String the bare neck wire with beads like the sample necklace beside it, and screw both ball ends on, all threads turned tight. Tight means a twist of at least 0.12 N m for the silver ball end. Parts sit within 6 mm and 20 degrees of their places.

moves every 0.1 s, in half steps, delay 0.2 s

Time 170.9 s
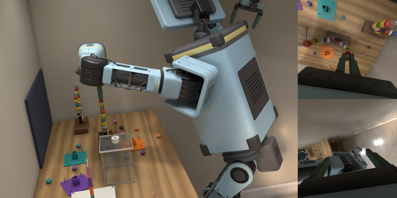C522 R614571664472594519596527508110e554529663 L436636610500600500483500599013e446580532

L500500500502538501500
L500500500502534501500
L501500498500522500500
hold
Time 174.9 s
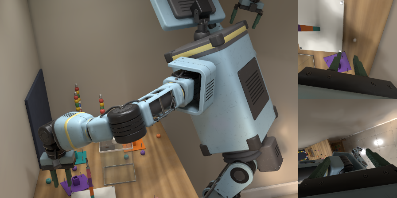C522 R614571664472594519596527508110e554529663 L412678491501600501401501490037e480600462

L493518470500486500500
L498506489
hold
hold
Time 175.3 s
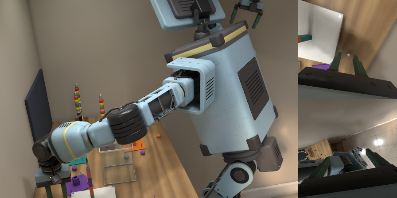C522 R614571664472594519596527508110e554529663 L410682484500600501402500478037e480600462

hold
L496512501
L491522501499502502500
L493526502
L497522501
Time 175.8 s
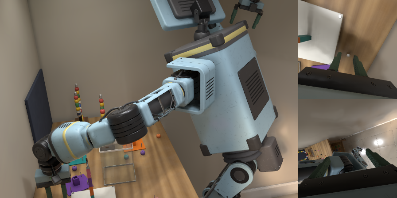C522 R614571664472594519596527508110e554529663 L410684484500600500402500478037e479601463

L500512500
hold
hold
L500500500500500500463
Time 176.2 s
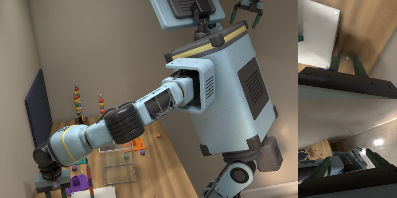C522 R614571664472594519596527508110e554529663 L409688484499600500402500479037e478601463

hold
hold
hold
L499496502
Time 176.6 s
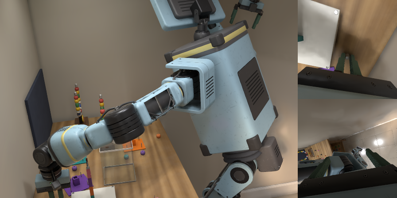C522 R614571664472594519596527508110e554529663 L409688484499600500402500479013e478601463

L495476513500492500500
L491452526500482500500
L488434547500474500500
L486424565500470500500
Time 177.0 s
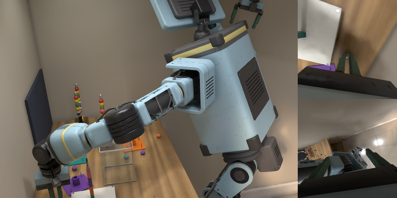C522 R614571664472594519596527508110e554529663 L408683487499600500404499473013e478600463

L490420573500470500500
L496420573501470498500
L500420572501468498500
L503420571500468500500
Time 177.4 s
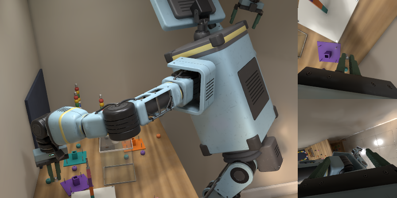C522 R614571664472594519596527508110e554529663 L406665502499600500413499451013e475599466

L507420572500470500500
L509420573501470498500
L511420572501468498500e472476526
L514420570500468500500e472472531
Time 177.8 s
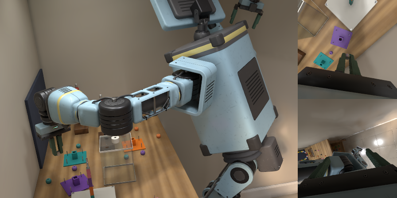C522 R614571664472594519596527508110e554529663 L408647517499600500427500432013e470596470

L516420571500470500500e472472533
L517422574501470498500
L519424574501468498500
L523424574500468500500
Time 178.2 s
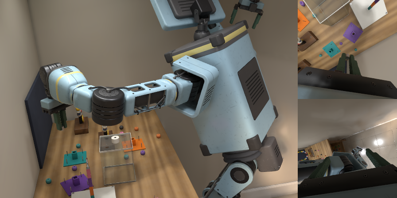C522 R614571664472594519596527508110e554529663 L411629533500600500445500417013e464589477

L525428574500468500500
L527428575500468500500
L533432577500470500500e480456552
L536436580500470500500
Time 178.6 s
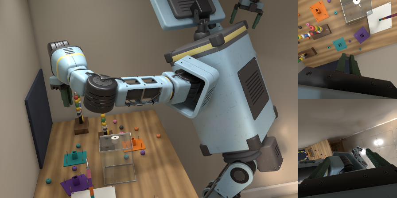C522 R614571664472594519596527508110e554529663 L417613550499600500467500406013e458582488

L541444582501468498500e487452555
L550458583501468498500e493452551
L558484577500468500500e496462541
L565516569500470500500
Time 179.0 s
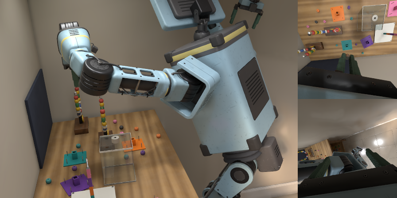C522 R614571664472594519596527508110e554529663 L426601567500600500490500401013e455572500

L560556546500470500500
L549580523502470501500
L534572505503474499500
L522552497501482498500
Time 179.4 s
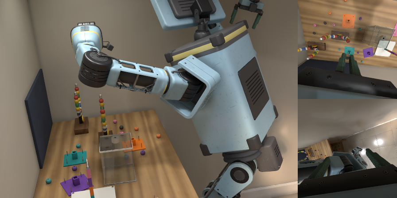C522 R614571664472594519596527508110e554529663 L439611578499600499513499401013e453572503

L510526497
L502508501
hold
L500500500500500500500
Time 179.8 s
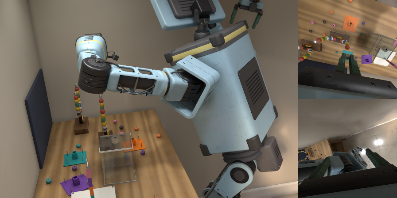C522 R614571664472594519596527508110e554529663 L442618578500600500521500402013e453574502

L501504498
L498522499
L496540499
L498550499
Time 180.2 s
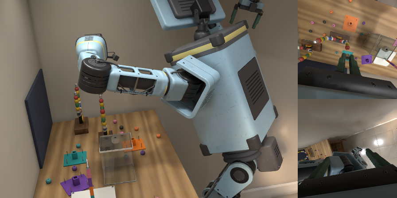C522 R614571664472594519596527508110e554529663 L442620578500600500521500402013e453575501

L498546499e499510496
L500528500
L500508500
hold
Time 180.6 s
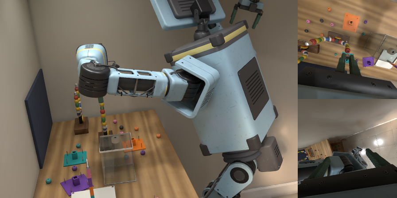C522 R614571664472594519596527508110e554529663 L442629578500600500521500402013e452578501

hold
L500500500
L500504500
L500510500
L501512498
L500510500
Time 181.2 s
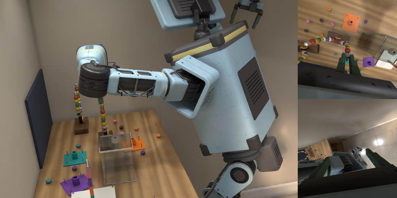C522 R614571664472594519596527508110e554529663 L442630578500600500521500402013e452578501

L500510500
L500512500
L500510500
L500508500
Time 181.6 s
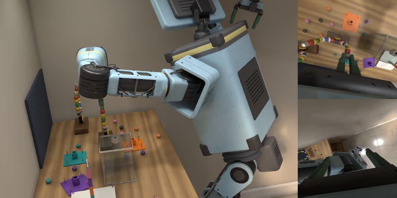C522 R614571664472594519596527508110e554529663 L442632577500600500521500402013e452580500

L500510500
L500510500
L500500500
hold
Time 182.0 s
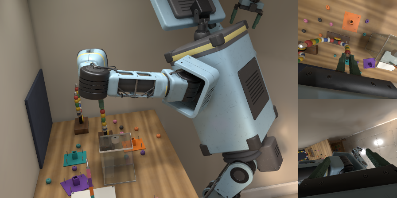C522 R614571664472594519596527508110e554529663 L442634578500600500521500402013e452580500

hold
hold
hold
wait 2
L498498499
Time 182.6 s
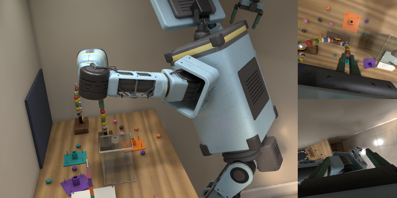C522 R614571664472594519596527508110e554529663 L442634578500600500521500402013e452580500

L498494499
L500500500
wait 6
L498502499500506500500
L498502499500542500500
L498502499500580500500
L498502499500598500500
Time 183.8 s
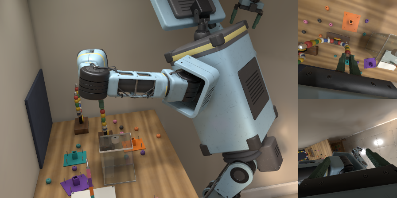C522 R614571664472594519596527508110e554529663 L442634578500600500507500400013e452581501

L498502499500602500500e499502502
L498502499500602500500
L499502497499600502500
L499502497499600502500
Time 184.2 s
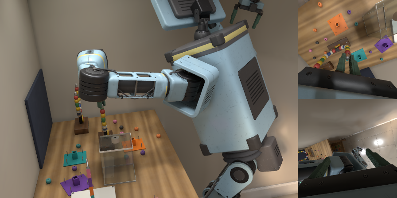C522 R614571664472594519596527508110e554528663 L442634578500600500437500423013e451582501

L499502497500602500500e499502502
L499502497500602500500
L499502497500602500500
L499502497498602499500
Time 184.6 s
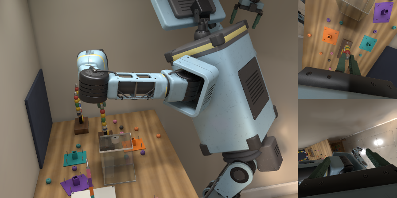C522 R614571664472594519596527508110e554529663 L442634578500600500401500489013e451583500

L499502497499602502500e499502502
L499502497500602500500
L499502497500602500500
L499502497500602500500
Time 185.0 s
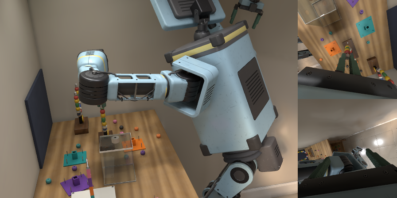C522 R614571664472594519596527508110e554529663 L442634578500600500421500562013e451585500

L497502497497602501500e499502502
L497502497499600502500
L496502499500600500500
L496502499498602499500e499500504
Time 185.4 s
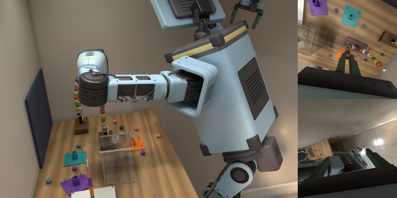C522 R614571664471594519596528508110e554529663 L442634578500600500487500599013e451586500

L496502499499602502500
L496502499499602502500
L496502499500602500500
L498502499500600500500
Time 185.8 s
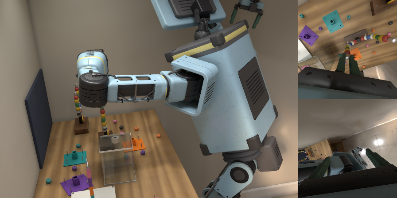C522 R614571664472594519596527508110e554529663 L442634578500600500560500580013e451587501

L498502499499594502500e499500502
L498502499499560502500
hold
hold
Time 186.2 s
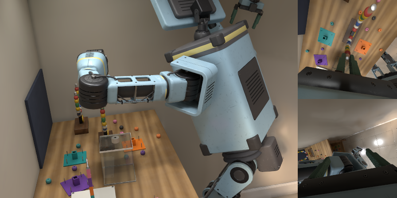C522 R614571664472594519596527508110e554529663 L442634578500600500596500529013e450588501

hold
L498502499500500500510
L498502499500500500509
hold
hold
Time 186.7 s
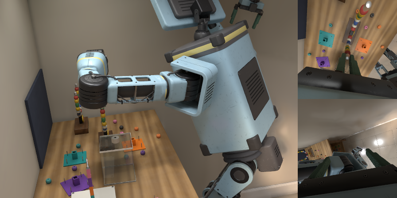C522 R614571664472594519596527508110e554529663 L442634578500600500596500527020e450588501

L500502500
L500506500
L500508500500476500500
L500504500500432500500
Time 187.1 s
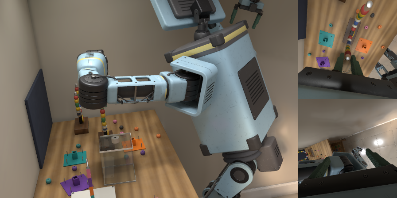C522 R614571664472594519596527508110e554529663 L442635578500600500596500528022e450588501

L500500500500402500500
L500500500500392500500e501490503
L500500500500392500500
L500498500500392500500
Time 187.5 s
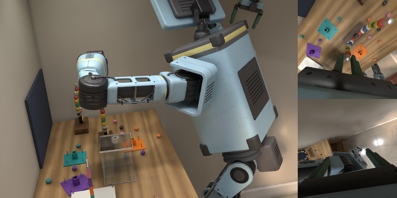C522 R614571664472594519596527508110e554529663 L442636577500600500560500580022e451588501

L500502500500392500500
L500500500500392500500e501494496
L502500501500392500500
L502500501500390500500
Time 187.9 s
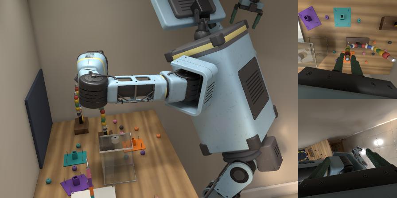C522 R614571664472594519596527508110e554529663 L442636577500600500482500598022e451587501

L500500500500390500500e502488501
L500500500500392500500
L500498500501392503500
L500500500500392500500
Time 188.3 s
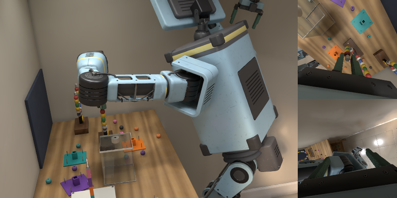C522 R614571664472594519596527508110e554529663 L442635577500600500415500553022e451585501

L500500500500392500500
L499500502500392500500e501488503
L499500502500392500500
L500500500500392500500
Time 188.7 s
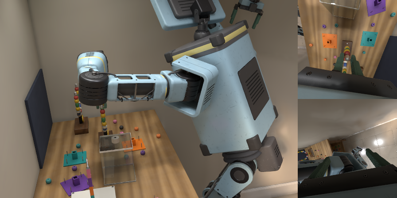C522 R614571664472594519596527508110e554529663 L442636578500600500403500474022e451584501

L501502498500392500500
L500500500500392500500e502490501
L500500500500392500500
L500500500500392500500
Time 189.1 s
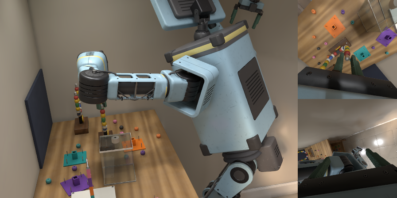C522 R614571664472594519596527508110e554529663 L442636577500600500453500412022e451583500

L500502500500392500500
L500498500500392500500e501488503
L500498500500392500500
L500500500500392500500
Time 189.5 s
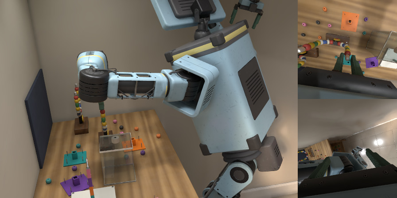C522 R614571664472594519596527508110e554529663 L442636578500600500533500406022e452581500

L500500500500392500500
L500500500500392500500e500490500
L500500500500416500500
L500500500500460500500
